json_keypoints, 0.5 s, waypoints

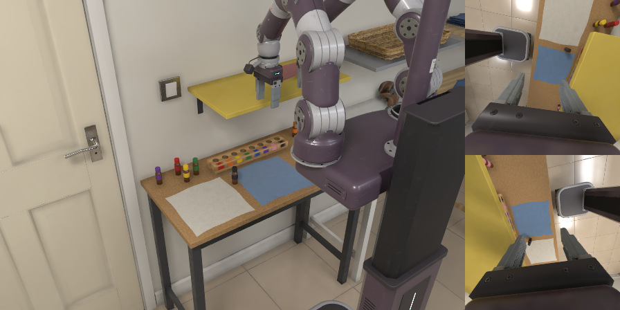R 416 -106 411, 0 1 -100, -100 1 0, 70. L 418 74 412, -1 0 -100, 100 -1 -1, 70. Base. Camera -604 866 1027, 71 -45 -54, -55 -84 -2
{"right": {"points": [416.4, -107.3, 530.7, 461.5, -106.6, 410.7, 371.2, -106.0, 410.7]}, "left": {"points": [419.4, 74.1, 532.2, 462.6, 73.9, 411.6, 372.7, 74.8, 412.9]}, "base": [0.0, 0.0, 0.000]}

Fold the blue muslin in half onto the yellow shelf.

{"right": {"points": [416.5, -105.2, 409.4, 461.6, -104.8, 289.4, 371.3, -104.2, 289.5]}, "left": {"points": [419.3, 75.5, 410.5, 462.5, 75.2, 289.9, 372.6, 76.2, 291.2]}}
